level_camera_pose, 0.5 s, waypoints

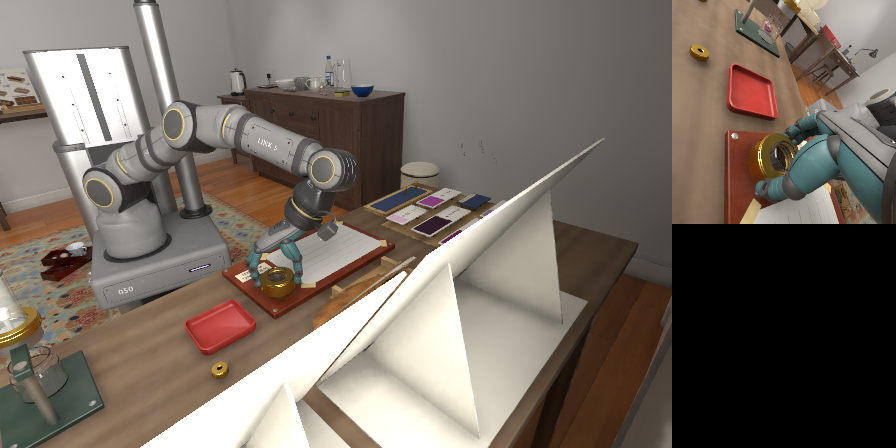R -118 366 522, 0 100 0, -100 0 2, 54, tips 13 7 105, 18 73 105, 3 73 105. Base. Camera 1144, -2 45 89, 100 5 0
R470592381500600500400500502054t500500500i500500500m500500500 B500500500

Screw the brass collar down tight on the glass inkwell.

R471592380500600500409500458071t500489500i500511500m500511500
